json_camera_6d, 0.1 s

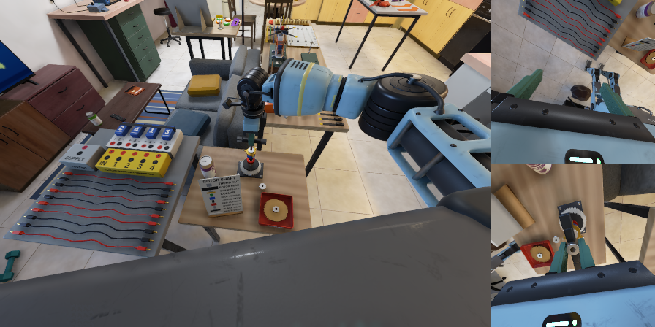R 23 -89 607, 1 58 82, 11 -81 57, 21. L -458 29 153, 0 58 82, 99 -13 10, 110. Base. Head -9 55. Camera 652, 0 -57 -82
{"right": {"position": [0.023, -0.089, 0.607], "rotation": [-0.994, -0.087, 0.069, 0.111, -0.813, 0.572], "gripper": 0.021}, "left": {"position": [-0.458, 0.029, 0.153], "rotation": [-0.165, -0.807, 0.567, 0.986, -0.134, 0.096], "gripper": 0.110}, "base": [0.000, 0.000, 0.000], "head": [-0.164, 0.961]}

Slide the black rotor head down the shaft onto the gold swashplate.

{"right": {"position": [0.022, -0.084, 0.613], "rotation": [-0.994, -0.086, 0.068, 0.110, -0.813, 0.572], "gripper": 0.010}, "left": {"position": [-0.458, 0.029, 0.153], "rotation": [-0.165, -0.807, 0.568, 0.986, -0.134, 0.096], "gripper": 0.110}, "base": [0.000, 0.000, 0.000], "head": [-0.164, 0.961]}
